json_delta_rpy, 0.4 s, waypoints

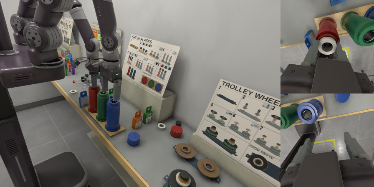R 236 -401 273, 0 1 -100, 0 -100 -1, 84. L 292 -133 201, 0 0 -100, -40 -92 0, 43. Base. Camera -94 -917 598, 63 63 -46, 74 -67 10

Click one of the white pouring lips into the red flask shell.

{"right": {"position": {"x": -0.4, "y": 0.1, "z": 0.1}}, "left": {"position": {"x": -1.1, "y": 0.4, "z": -9.7}, "rotation": {"roll": 0.2, "pitch": 0.1, "yaw": 0.0}, "grip": 0.36}, "base": {"forward": 0.0, "left": 0.1, "turn_left": 0.0}}
